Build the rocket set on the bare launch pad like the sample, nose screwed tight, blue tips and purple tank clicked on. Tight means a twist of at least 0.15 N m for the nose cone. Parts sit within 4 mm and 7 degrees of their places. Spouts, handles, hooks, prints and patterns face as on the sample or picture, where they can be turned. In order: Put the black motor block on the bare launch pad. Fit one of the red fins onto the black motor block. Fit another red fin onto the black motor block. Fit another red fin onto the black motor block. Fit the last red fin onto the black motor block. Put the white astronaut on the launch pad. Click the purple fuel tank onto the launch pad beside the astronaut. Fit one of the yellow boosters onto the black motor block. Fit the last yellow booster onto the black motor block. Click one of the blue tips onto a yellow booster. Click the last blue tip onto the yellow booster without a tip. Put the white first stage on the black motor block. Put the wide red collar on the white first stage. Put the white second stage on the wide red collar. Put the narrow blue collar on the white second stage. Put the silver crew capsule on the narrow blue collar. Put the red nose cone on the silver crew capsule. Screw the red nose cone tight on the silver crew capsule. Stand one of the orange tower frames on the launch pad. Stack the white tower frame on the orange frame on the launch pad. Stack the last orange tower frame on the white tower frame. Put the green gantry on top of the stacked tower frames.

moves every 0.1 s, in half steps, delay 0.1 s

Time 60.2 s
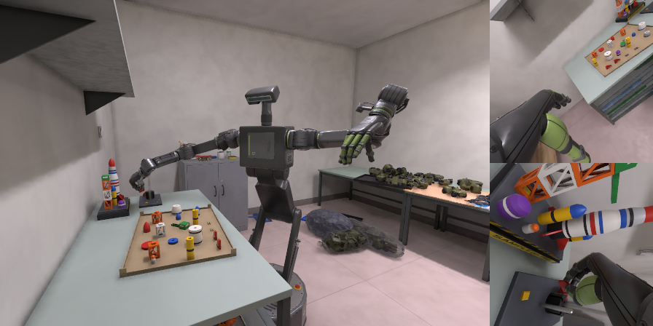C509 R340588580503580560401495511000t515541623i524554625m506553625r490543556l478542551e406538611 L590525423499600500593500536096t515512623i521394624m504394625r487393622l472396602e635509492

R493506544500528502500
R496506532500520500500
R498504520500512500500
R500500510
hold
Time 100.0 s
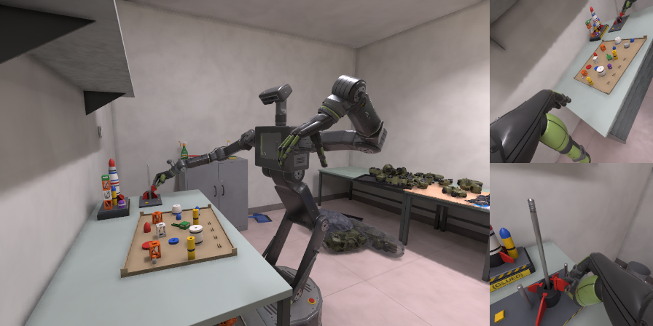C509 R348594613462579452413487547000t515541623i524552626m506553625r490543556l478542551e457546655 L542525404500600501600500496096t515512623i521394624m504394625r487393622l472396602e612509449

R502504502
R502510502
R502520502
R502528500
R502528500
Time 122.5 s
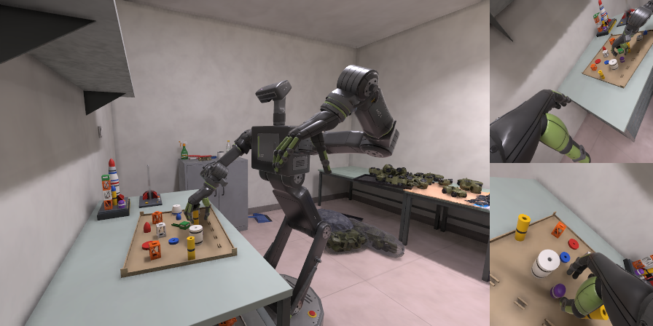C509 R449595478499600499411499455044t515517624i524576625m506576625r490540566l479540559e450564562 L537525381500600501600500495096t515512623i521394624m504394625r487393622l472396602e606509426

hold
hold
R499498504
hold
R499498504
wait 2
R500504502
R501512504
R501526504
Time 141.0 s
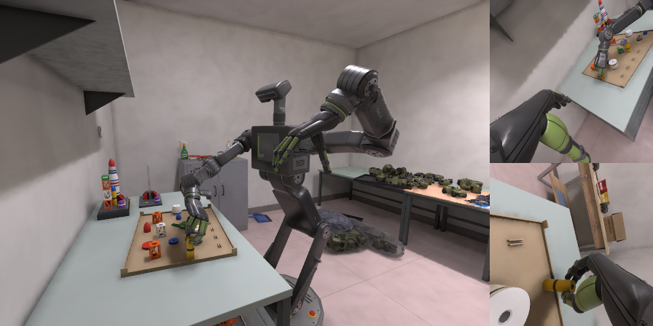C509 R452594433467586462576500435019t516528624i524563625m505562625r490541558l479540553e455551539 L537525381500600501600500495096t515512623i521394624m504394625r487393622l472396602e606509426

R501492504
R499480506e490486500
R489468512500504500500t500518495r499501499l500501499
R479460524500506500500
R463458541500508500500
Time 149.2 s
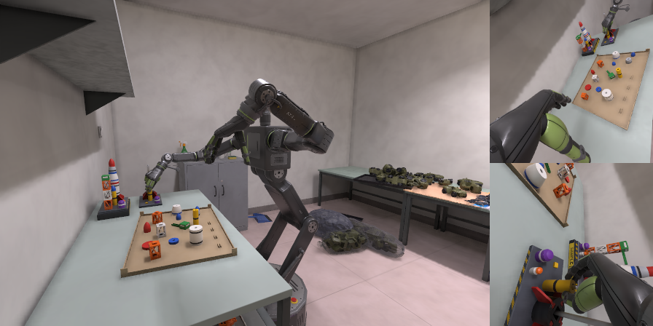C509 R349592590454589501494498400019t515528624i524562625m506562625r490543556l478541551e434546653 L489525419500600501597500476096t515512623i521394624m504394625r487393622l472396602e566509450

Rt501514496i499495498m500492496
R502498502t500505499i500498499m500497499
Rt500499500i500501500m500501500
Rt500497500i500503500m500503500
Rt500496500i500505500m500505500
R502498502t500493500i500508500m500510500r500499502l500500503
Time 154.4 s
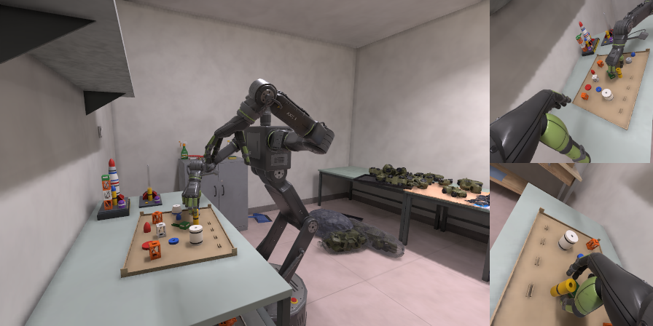C509 R441595501499600500495500400041t514519624i524574626m506575625r490540566l478539560e440558600 L489525419500600501597500476096t515512623i521394624m504394625r487393622l472396602e566509449

R500498502t501504501i500494500m501495500
R500498502500498500500
Rt500504500i500493499m500495500
R502496502498500500500t500505500i500494500m500495500
Rt500505500i500495500m500495500
R501498504t500505500i500495500m500495500
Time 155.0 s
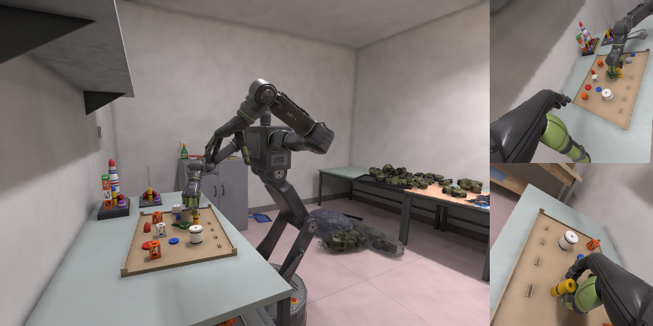C509 R440595501500600499495499400025t515526625i524565626m506566625r490540566l478539560e440558600 L489525419500600501597500476096t515512623i521394624m504394625r487393622l472396602e566509449

Rt500505500i500494500m500495500
Rt500501500i500499500m500495500
Rt500502500i500498500m500499500
Rt501510497i499495498m500497498r500500499l501501499
Rt502518495i498491497m499495497r500500497l501500497
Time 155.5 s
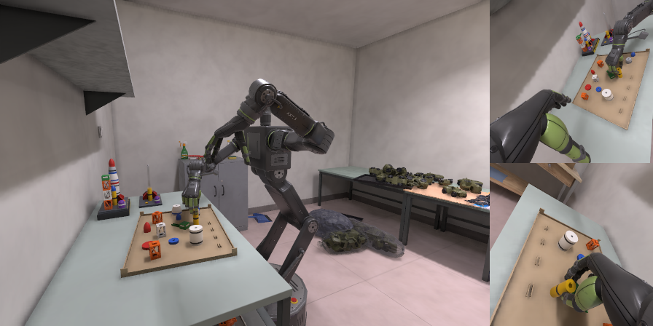C509 R441594501500600499495499400021t515526625i524562626m507563626r490540566l478539560e440558601 L489525419500600501597500476096t515512623i521394624m504394625r487393622l472396602e566509449

Rt501516495m499494497l501500497
Rm500493498r500500497l501500497
Rr500500497l501500497
R500496502r500500497
R499486504r500500497l500500498
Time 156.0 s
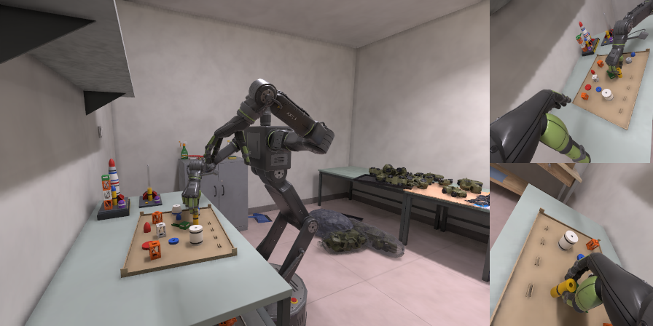C509 R440595501500600499495499400019t515529624i524562626m506563625r490540561l479539555e440558601 L489525419500600501597500476096t515512623i521394624m504394625r487393622l472396602e566509449

R496474507500502500500
R486460520500508500500t502515496r500501497l500501498
R473450531500514500500e478478520
R458446546500520500500e474476536
R447446561500526500500r500501499l500501499e474480546
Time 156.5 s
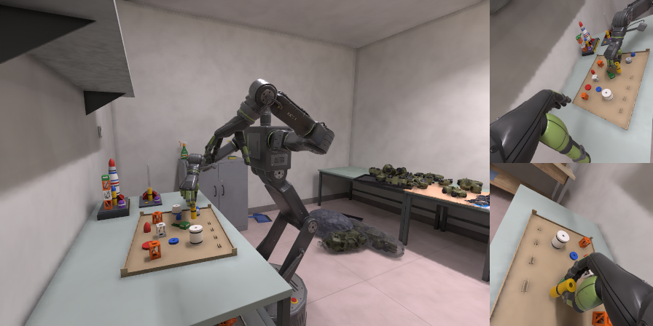C509 R436585506500600499487499401019t515529624i524562626m507563625r490541558l479540552e437555603 L489525419500600501597500476096t515512623i521394624m504394625r487393622l472396602e566509449

R439448569500530500500
R436452573500530500500i499491497m499493497r499501499
R434452574500530500500t502518495i499490497m499492496r499501499l500501499
R434454574500532500500t502519495i498489497
R434454572500532500500t502520494m500492496r500502499
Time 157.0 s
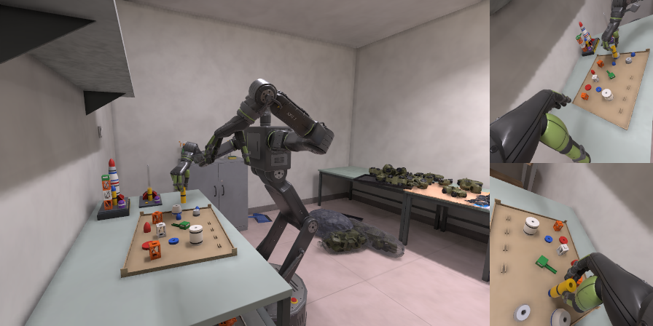C509 R418572525499600499460499409018t515529624i524562626m506562625r490542556l478542551e431550619 L489525419500600501597500476096t515512623i521394624m504394625r487393622l472396602e566509449

R434454572500532500500t501515496i498492497m500494498
R436454575500532500500i499491497
R434452574500532500500
R434452572500532500500
R434454574500532500500e492466537
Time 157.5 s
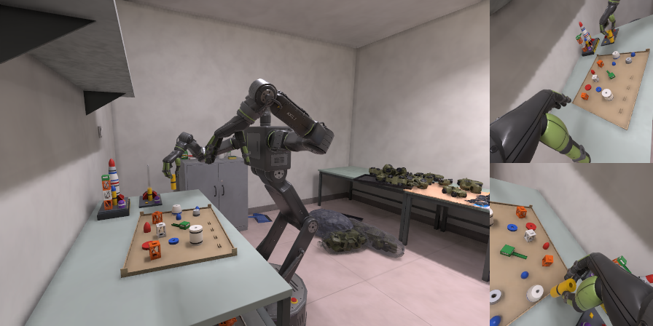C509 R400559545499600498433498425018t514529624i525562626m506563625r490543556l478542551e428544632 L489525419500600501597500476096t515512623i521394624m504394625r487393622l472396602e566509449

R434454574500532500500
R434454574500532500500
R434452574500530500500
R436454575500530500500
R436454573500532500500
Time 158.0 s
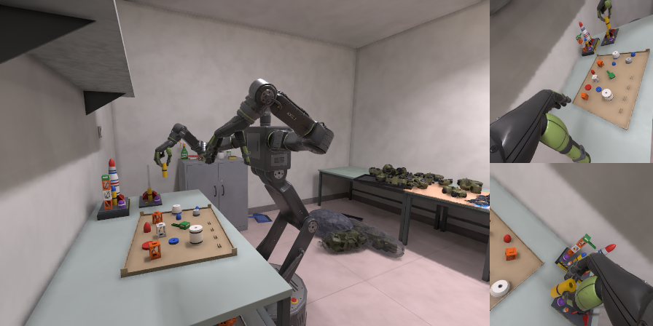C509 R380545568499600498413498451018t514529624i525562626m506563625r490543556l478542551e427534644 L489525419500600501597500476096t515512623i521394624m504394625r487393622l472396602e566509449

R434454572502532500500
R434452574502532502500
R434452574500532502500
R434454574500532500500
R434456574500532500500
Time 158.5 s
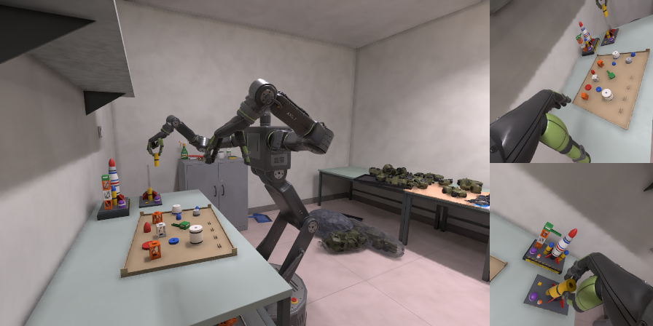C509 R363534586499600498403498477018t514529624i525562626m506563625r490543556l478542551e426527646 L489525419500600501597500476096t515512623i521394624m504394625r487393622l472396602e566509449

R436464573500532502500t503516496i497490497m500492497e496466497
R438476571500532502500t503518494i497489496m500491496e496466497
R444504564502528502500t503521494i498488496
R452534554502522502500
R463564541500518502500
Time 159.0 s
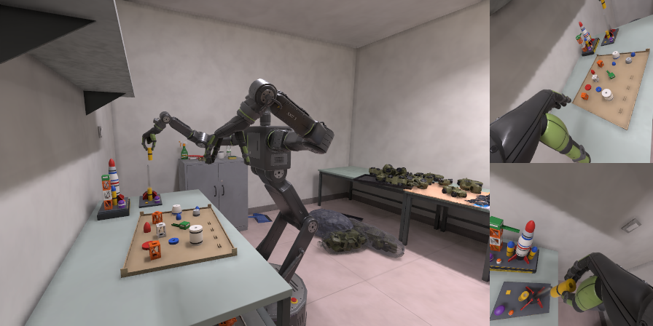C509 R347530604498600498400498506018t515529624i524561626m506562625r490543556l478542551e425519645 L489525419500600501597500476096t515512623i521394624m504394625r487393622l472396602e566509450

R473586531500514502500t502518495i497490497m500493497
R483598523500510500500t502515495i497491497
R488600518500506500500t502515496m500494498
R491592514500504502500
R494578511500504502500t502515496i499491497
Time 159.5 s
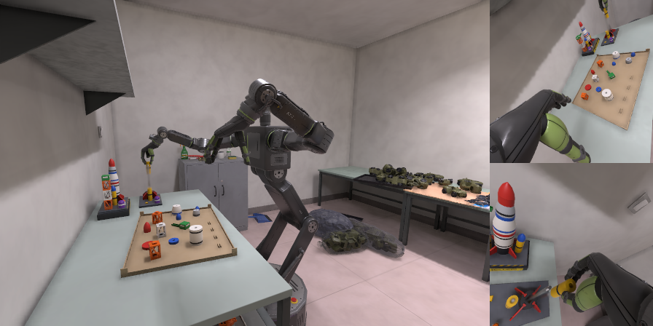C509 R340557611498600498401498517019t515528625i524562626m506562625r490543556l478542551e427532648 L489525419500600501597500476096t515512623i521394624m504394625r487393622l472396602e566509450

R497554505
R500534502
R502514502
hold
hold
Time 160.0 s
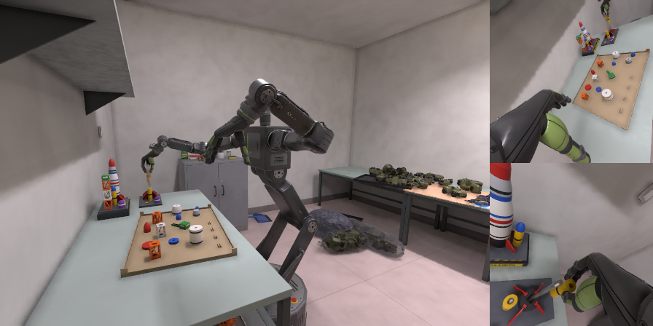C509 R339566612497600498402498518018t515528625i524561626m506562625r490543556l478542551e429536648 L489525419500600501597500476096t515512623i521394624m504394625r487393622l472396602e566509450

hold
R500500502
R500504502
R502508500
R502510502500502498500
R502508502
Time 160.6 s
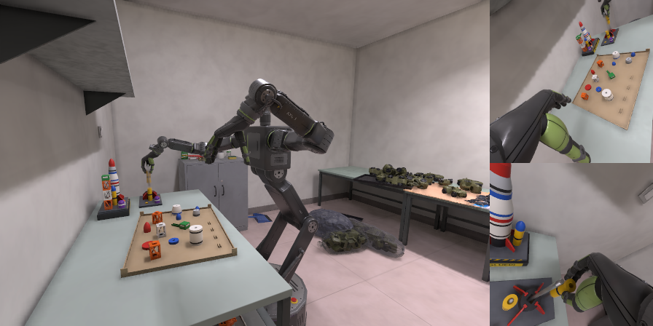C509 R339568612498600498402498518018t515528625i524561626m506562625r490543556l478542551e429536648 L489525419500600501597500476096t515512623i521394624m504394625r487393622l472396602e566509450

R502508502
R502508500
hold
hold
R502500502
R502508502
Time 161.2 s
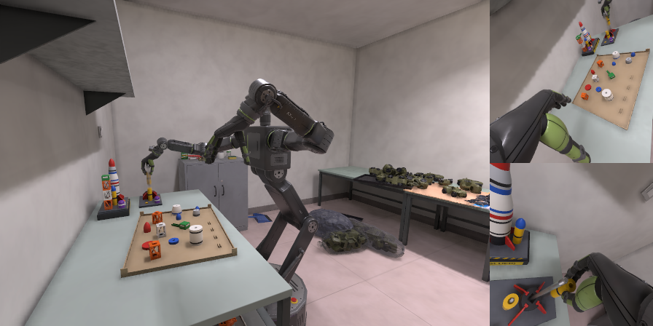C509 R339570612498600499402498519018t515528625i524561626m506562625r490543556l478542551e429537648 L489525419500600501597500476096t515512623i521394624m504394625r487393622l472396602e566509449

R502520502e502502502
R502538502
R502552502
R502560502
R502560502
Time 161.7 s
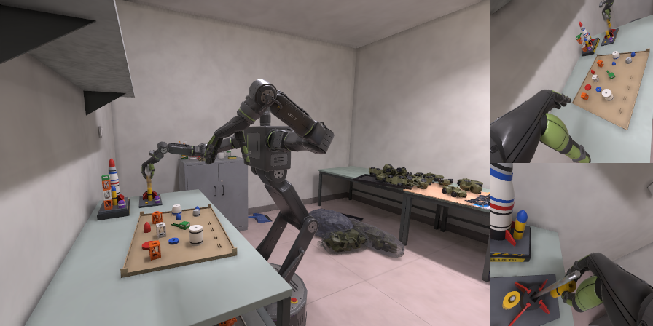C509 R339580612498600499402498519018t515528625i524561626m506562625r490543556l478542551e430541648 L489525419500600501597500476096t515512623i521394624m504394625r487393622l472396602e566509449

R502550502
R502538502
R502522500
R502510500
hold
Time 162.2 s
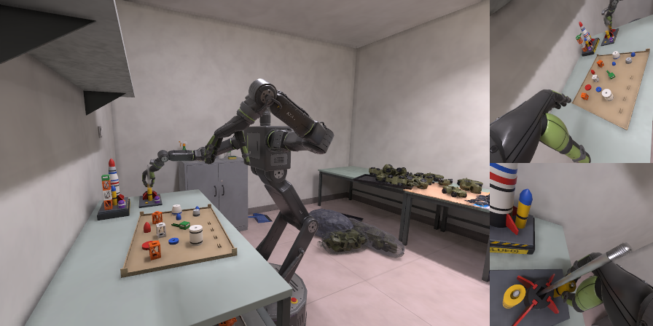C509 R339591612498600499402498519018t515528625i524561626m506562625r490543556l478542551e431544646 L489525419500600501597500476096t515512623i521394624m504394625r487393622l472396602e566509449

R502498500
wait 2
R502498502500498500500t502511497i498493498m500495498
Rt501504499i499498499m500498499
Rt500499500i500501500m500501500
Rt500497500i500503500m500503500
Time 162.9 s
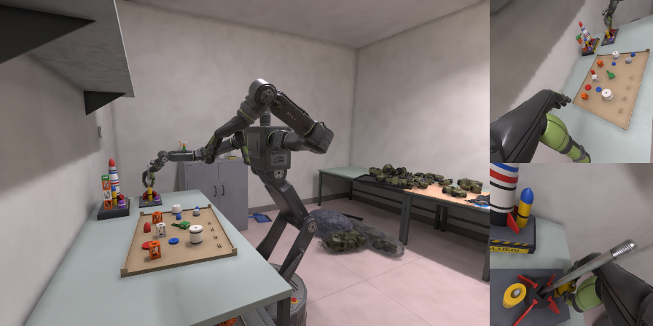C509 R338591612498600499402498518019t515528625i524562626m507562625r490543556l478542551e431544646 L489525419500600501597500476096t515512623i521394624m504394625r487393622l472396602e566509449

Rt500495500i500505500m500505500
Rt500492500i500511500m500509500r500498504l500498504
Rt500496500i500508500m500507500r500499503l500499503
Rr500498506l501498505
R502496502t500499500i500502500m500502500r500499504
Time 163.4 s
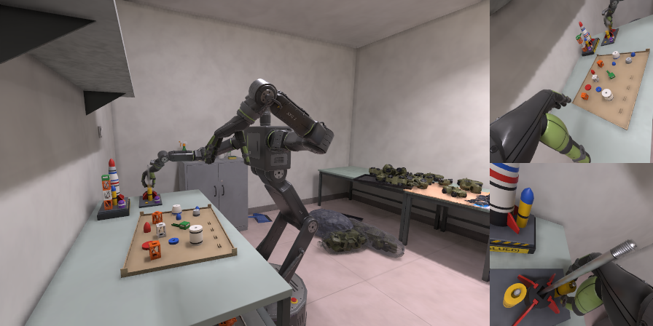C509 R338591612498600499402498518036t515520625i524572626m507572625r490542559l478540553e431544646 L489525419500600501597500476096t515512623i521394624m504394625r487393622l472396602e566509449

R502486502r500500504l500500502
R502470500r500500502l500500502
R502448498r500500502
R505428497r500500502l501499502
R509410496502498500500r500500502l500500502
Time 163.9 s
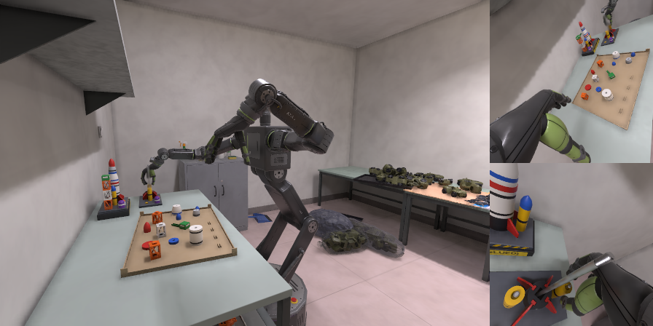C509 R339583611498600499402498518039t515520625i524574626m507573625r490541564l478539558e430541648 L489525419500600501597500476096t515512623i521394624m504394625r487393622l472396602e566509449

R512400492502494500500r500499501
R515396487500492500500r500499501l500500501e487458502
R518398483500492500500e486456497
R520402480502492500500e487460491
R526408473502488498500e490464488
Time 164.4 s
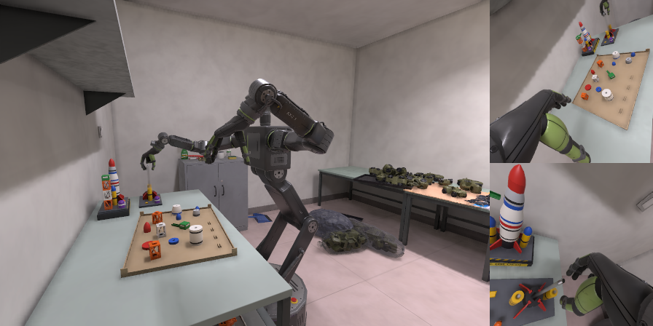C509 R343556608497600500401497512039t515520625i524574626m507573625r490540566l478539560e427530648 L489525419500600501597500476096t515512623i521394624m504394625r487393622l472396602e566509449

R535428460502482498500
R545452450502478498500
R553484441502476498500
R559510432502472500500
R561532431504470501500
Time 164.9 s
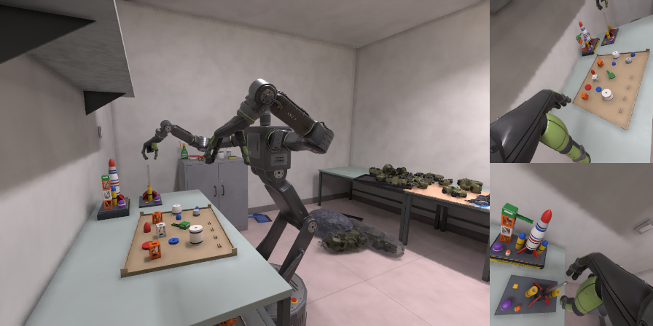C509 R354543594498600502400498492039t515519625i524574626m507573625r490540566l478539560e426529646 L489525419500600501597500476096t515512623i521394624m504394625r487393622l472396602e566509449

R561544431504470499500
R561548431504470499500e504526491
R561548431502470500500e502524488
R561548431502472500500
R563548433504472501500
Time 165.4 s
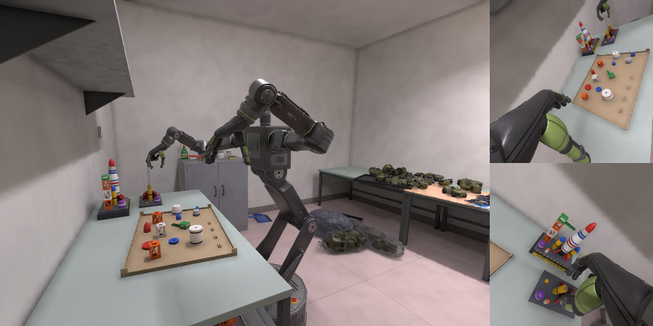C509 R369554575496600505406498467039t515519625i524574626m507573625r490540566l478539560e427535644 L489525419500600501597500476096t515512623i521394624m504394625r487393622l472396602e566509449

R561546433504470501500
R561548431502470500500
R561548433502470502500
R561548433504470503500
R563548433504470503500
